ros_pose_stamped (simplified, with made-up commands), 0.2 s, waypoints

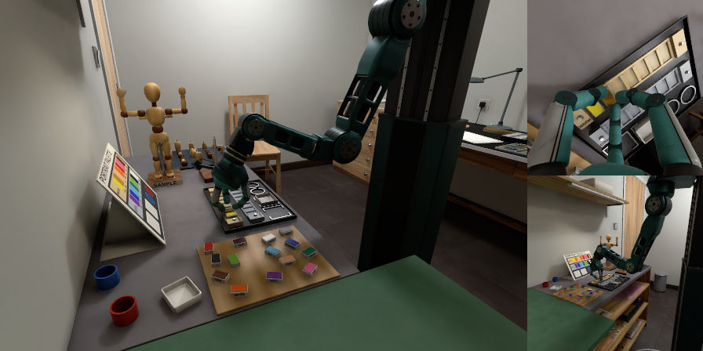R 491 -170 839, -6 -34 -94, -94 -29 17, 18, tips 0 -22 152, 8 5 147, -18 10 152. Base. Camera 795 501 1215, -50 -78 -37, -84 54 -1
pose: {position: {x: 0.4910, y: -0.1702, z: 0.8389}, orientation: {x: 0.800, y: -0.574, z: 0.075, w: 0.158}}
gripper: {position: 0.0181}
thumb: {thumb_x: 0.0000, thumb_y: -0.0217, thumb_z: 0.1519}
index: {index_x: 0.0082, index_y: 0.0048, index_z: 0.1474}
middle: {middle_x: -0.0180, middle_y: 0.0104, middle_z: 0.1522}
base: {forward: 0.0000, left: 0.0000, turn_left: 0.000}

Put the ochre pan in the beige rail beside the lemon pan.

pose: {position: {x: 0.4910, y: -0.1702, z: 0.8398}, orientation: {x: 0.801, y: -0.573, z: 0.074, w: 0.158}}
gripper: {position: 0.0280}
thumb: {thumb_x: 0.0000, thumb_y: -0.0247, thumb_z: 0.1519}
index: {index_x: 0.0209, index_y: 0.0119, index_z: 0.1515}
middle: {middle_x: -0.0205, middle_y: 0.0119, middle_z: 0.1517}
